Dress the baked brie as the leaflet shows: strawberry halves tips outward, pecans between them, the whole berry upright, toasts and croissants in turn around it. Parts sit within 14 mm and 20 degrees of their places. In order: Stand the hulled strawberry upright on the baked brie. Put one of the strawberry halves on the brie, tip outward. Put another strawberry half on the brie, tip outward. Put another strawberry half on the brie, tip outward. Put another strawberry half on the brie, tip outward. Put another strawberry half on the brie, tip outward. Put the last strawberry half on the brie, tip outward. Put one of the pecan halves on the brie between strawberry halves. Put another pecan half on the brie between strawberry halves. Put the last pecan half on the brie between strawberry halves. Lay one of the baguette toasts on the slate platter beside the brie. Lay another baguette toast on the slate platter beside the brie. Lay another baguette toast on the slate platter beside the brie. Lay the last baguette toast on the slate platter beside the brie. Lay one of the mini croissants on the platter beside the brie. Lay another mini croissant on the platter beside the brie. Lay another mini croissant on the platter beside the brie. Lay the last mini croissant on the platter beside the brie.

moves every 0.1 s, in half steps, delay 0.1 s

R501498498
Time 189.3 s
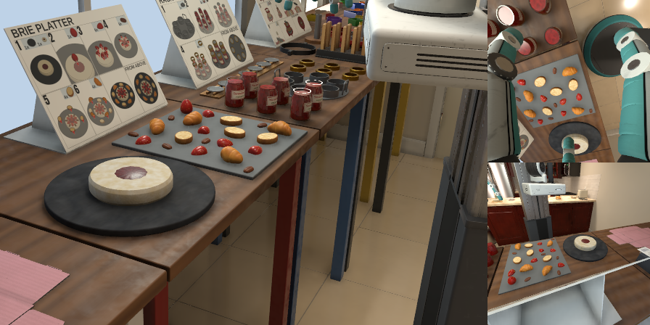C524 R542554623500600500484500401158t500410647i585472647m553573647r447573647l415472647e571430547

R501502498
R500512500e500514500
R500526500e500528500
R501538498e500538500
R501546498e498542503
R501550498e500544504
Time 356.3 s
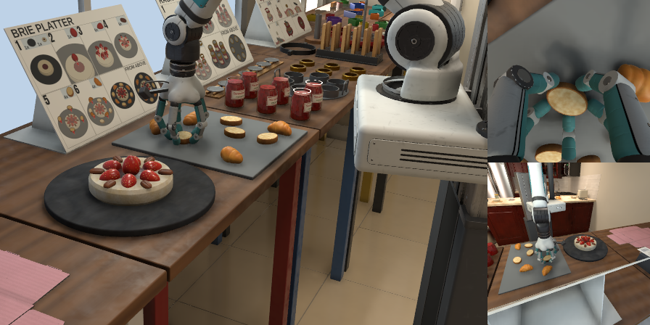C524 R467630588500600500530500595050t500467646i525492646m520527646r481527646l469490646e526491552

Ri495501500
Ri499500500l501500500
Rt500504499i495502497m497495498r503496498l506502498
Ri495502497m496495498r504495498l507502498
hold
Ri495501498
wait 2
R501478498500502500500i496501498
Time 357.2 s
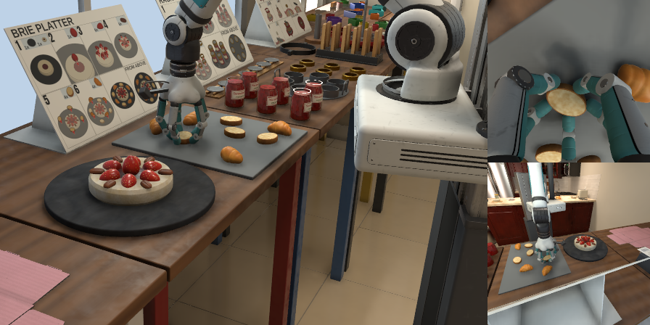C524 R467630588500600500530500595046t500469646i521493646m518525646r481526645l470491646e526491553

R497456493500504500500
R476442470502510501500
R456446443500514500500
R440460426500516500500
R433476419500516500500t500503499i498501499r502497499
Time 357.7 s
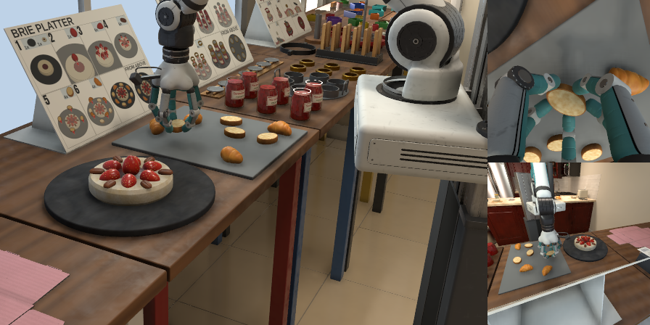C524 R462619581500600500537500593046t500469646i520493645m518524645r482525645l471491646e528486547

R431488415500516500500
R429492414500518500500
R429492414499518502500
R431492415499516502500
R431492415499516502500r501497499
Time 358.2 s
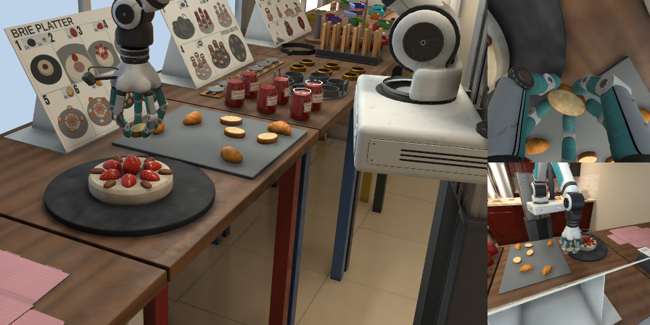C524 R443616559500600501551499586045t500469646i520494645m518524645r482525645l471491646e520489536

R431494415497516501500
R433498416497516501500
R437502424499518502500
R452508441500518500500
R470510462500516500500
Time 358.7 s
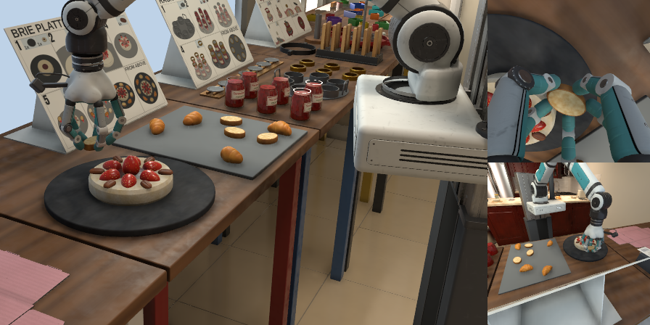C524 R424615536500600500564500577045t500470646i520494645m518524645r481525645l471491646e511498527

R486508481
hold
Ri499500500r502498499
R503496502499500502500
hold
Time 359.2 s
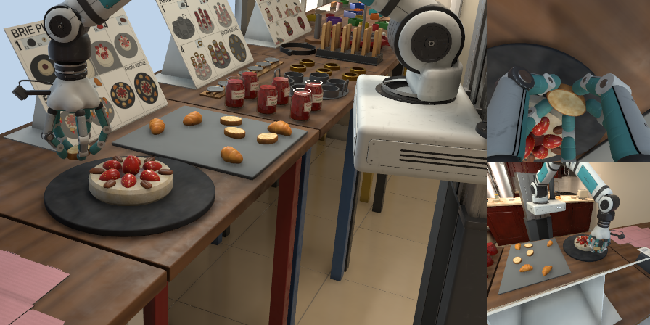C524 R420617531501600500569499572045t500470646i520494645m518524645r481525645l471491646e508502524

R501502503
R502520504
R502538504
R502542504
R501534503
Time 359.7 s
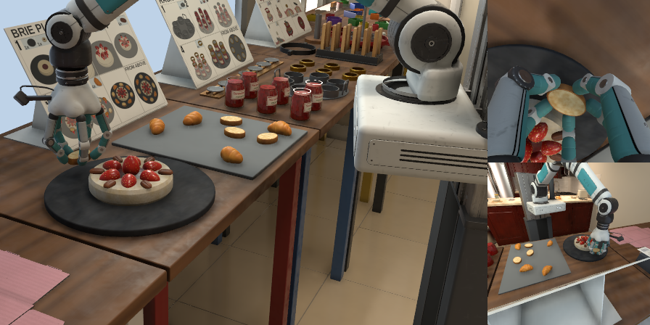C524 R420621531500600500569500572045t500470646i521493646m518524645r482525645l471491646e506504524

R503522502
R503512502t500502499m498498499l503501499
Rt500501500i499500500m499499500r500499500l501500500
R502500501t500499500i501500500m500501500r500501500l499500500
hold
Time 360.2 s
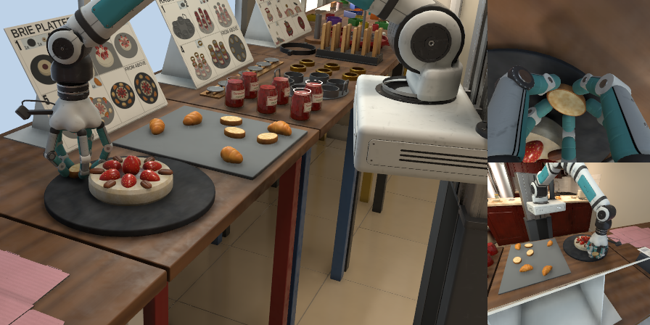C524 R420627531500600500569500572045t500469646i521493646m518524646r482525645l471491646e504507525

Rt500499500i501500500m501501500r499501500l499500500
Rt500499500i502499500m501501500r499501500
Rt500497500i503499500m502503500r498503500l497499500
Rt500496500i504499500m502503500r498503500l497499500
Rt500497500i504499500l497499500
Ri507498500l498499500
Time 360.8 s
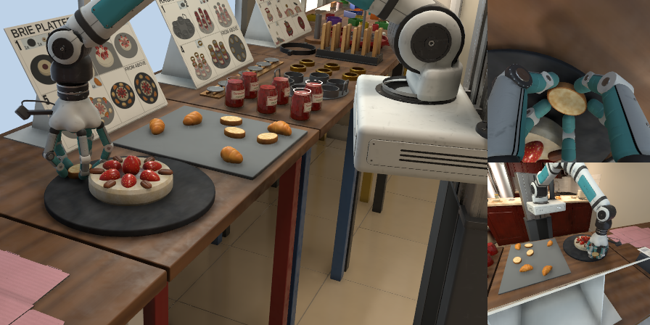C524 R420627531500600500569500572053t500466646i524493646m520527646r479528646l468490646e504508525

Rt500499500i509497500l498499500
Ri508497501m500501501r500500501
hold
Rr500500501
hold
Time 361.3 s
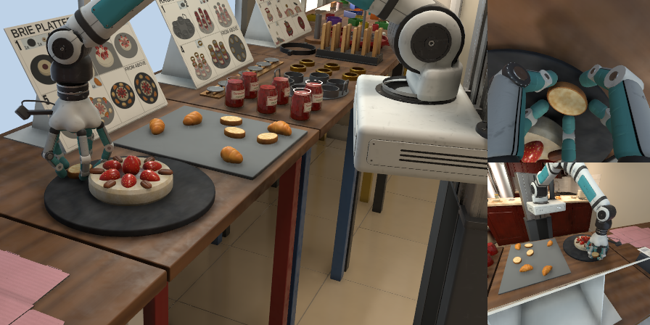C524 R420627531500600500569500572057t500464646i534489646m521529647r478529646l465489646e504508525

hold
hold
R503498502
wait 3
R503476502
R507456507
R525442528
R545442552500498500500t500499501i501499500m501501500r500501500l499499500
